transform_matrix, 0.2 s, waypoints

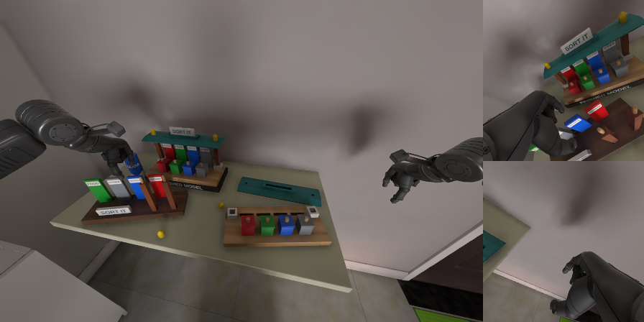R 498 -465 120, 0 0 -100, 95 -31 0, 37, tips 15 11 124, 15 83 126, 6 43 74, -10 40 66, -21 39 59. L 516 383 182, -1 -1 -100, -99 -13 1, 35, tips 15 -12 124, 15 -81 125, 6 -44 74, -10 -40 66, -22 -39 59. Base. Camera 119 2 500, 81 2 -58, 3 -100 0
right matrix: 0.306 0.952 -0.002 0.498 0.952 -0.306 0.001 -0.465 0.001 -0.003 -1.000 0.120; gripper: 0.037; thumb: 0.015 0.011 0.124; index: 0.015 0.083 0.126; middle: 0.006 0.043 0.074; ring: -0.010 0.040 0.066; little: -0.021 0.039 0.059
left matrix: 0.129 -0.992 -0.009 0.516 -0.992 -0.129 -0.005 0.383 0.004 0.010 -1.000 0.182; gripper: 0.035; thumb: 0.015 -0.012 0.124; index: 0.015 -0.081 0.125; middle: 0.006 -0.044 0.074; ring: -0.010 -0.040 0.066; little: -0.022 -0.039 0.059
base: 0.000 0.000 0.000

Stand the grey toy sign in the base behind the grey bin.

right matrix: 0.304 0.953 0.000 0.498 0.952 -0.304 -0.011 -0.465 -0.010 0.004 -1.000 0.120; little: -0.022 0.039 0.060
left matrix: 0.130 -0.991 -0.006 0.529 -0.991 -0.130 -0.002 0.458 0.002 0.006 -1.000 0.150; gripper: 0.036; middle: 0.006 -0.044 0.073; little: -0.021 -0.039 0.059
